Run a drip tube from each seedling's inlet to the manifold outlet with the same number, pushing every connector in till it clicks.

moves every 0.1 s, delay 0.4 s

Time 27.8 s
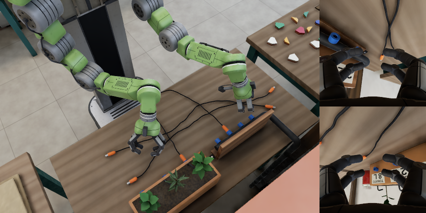C559 R471729337487582444597499476037t518474631i518527631m482527631r482474631e416700410 L582728389540591494514501599038t518527630i518473630m482473631r482527631e505687448

R460511508502531497500 L530513498499477502500
R469512508502529498500 L522512493499484501500
R478509506502524498500 L514509494499491500500
R487506504501518498500 L508504495
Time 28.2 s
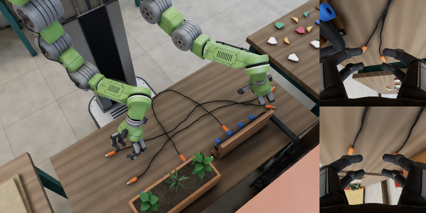C559 R450732339467585460577500437037t518474631i518527631m482527631r482474631e412698409 L599731398534594511469500595038t518527630i518473630m482473631r482527631e519680442

R493502502501510499500 L502502497
R497500501 L499499499499501500500
hold
hold
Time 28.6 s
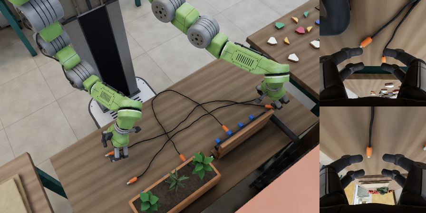C559 R436736342457588478545500411037t518474631i518527631m482527631r482474631e409696409 L610736397527594519444500583038t518527630i518473630m482473631r482527631e532668434

hold
hold
hold
L498499501
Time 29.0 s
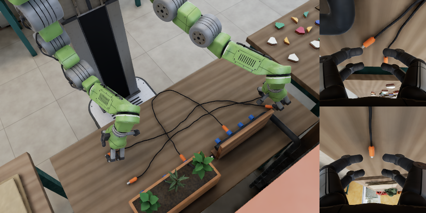C559 R435737342456588483537500407037t518474631i518527631m482527631r482474631e409694408 L610737397527595518445500583038t518527630i518473630m482473631r482527631e533667433

hold
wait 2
R498504500t500505500i500495500m500495500r500505500 L499502499
R496508500 L499507499
R495513499i500495500m500495500r500505500 L499512498
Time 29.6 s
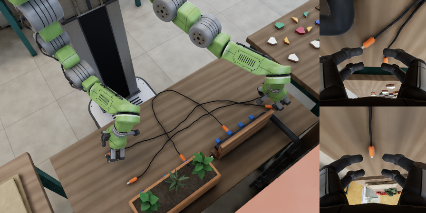C559 R435737342456588483537500407037t518474631i518527631m482527631r482474631e409694408 L610737397527595518445500583038t518527630i518473630m482473631r482527631e533667433

R494515499499499500500t500502500i500495500m500495500r500505500 L500514498
R495514499t500502500i500495500m500495500r500505500 L500513499
R496511500t500502500i500495500m500495500r500505500 L500510500
R498507500t500503500i500495500m500495500r500505500 L499506500
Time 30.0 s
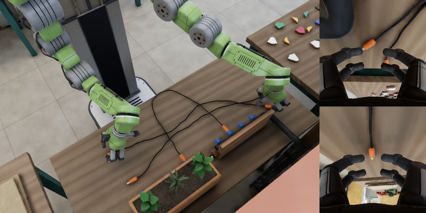C559 R434739342456588483537501407029t518478631i518523631m482523631r482478631e409695408 L610740396527595518445500583038t518527630i518473630m482473631r482527631e533667433

R499504500t500503500i500495500m500495500r500505500 L499503501
Rt500504500i500495500m500495500r500505500 L499501503501503499500
Rt500504500i500495500m500495500r500505500 L500498507502507497500
Rt500504500i500495500m500495500r500505500 L500498511502511496500
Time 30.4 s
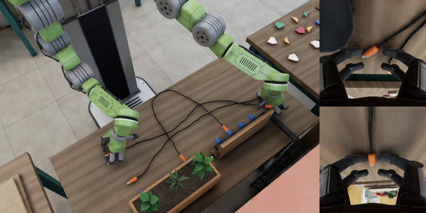C559 R432745341456588482538500407022t518480631i518518631m482518631r482483631e407698409 L611745395527595518445500583038t518527630i518473630m482473631r482527631e536663431

Rt500504500i500495500m500495500r500505500 L500498514502513495500
Rt500498500i500501500m500495500r500505500e501501499 L501498514502514495500e483522518
R499502501t500498500i500501500m500495500r500505500 L501498513502514495500
Rt500504498i500494497m500495497r500505497 L500498510502511495500
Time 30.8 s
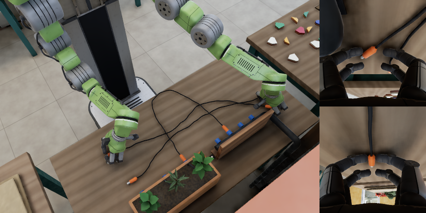C559 R432746341457588482538500407012t518484630i518512630m482512631r482489631e407698409 L611746397531594517451500587038t518527630i518473630m482473631r482527631e534666432

R499501501t500513494i500482490m500485489r500515489 L499499507501506497500
Rt500520488i500473480m500476478r500524478
Rt500520486i500471477m500474476r500526476 L500499501500501499500
Rt500521486i500470476m500473476r500527476
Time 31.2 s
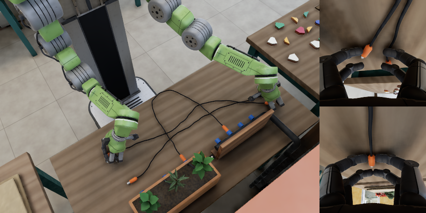C559 R432746341456588482538500407012t518484630i518512630m482507631r482494631e407698409 L612745402540591513469500595038t518527630i518473630m482473631r482527631e527677440

Rm500474478r500526478
hold
hold
L499499496500508500500t501497501m500501500r500499500
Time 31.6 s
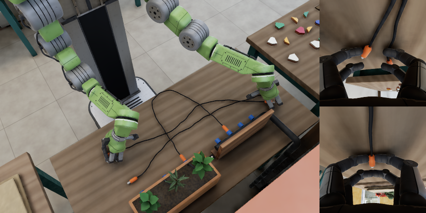C559 R432746341457588482538500407008t518487630i518511630m482505628r482495628e407698409 L612745403543590512473500596038t518526630i518473630m482473631r482527631e524680442

L498499493501516499500t500493501i500505501m500505500r500495500
L498500492500519498500t500494500i500505500
L498500492500519498500i500505500m500505500r500495500
L498501494500517498500i500505500m500505500r500495500
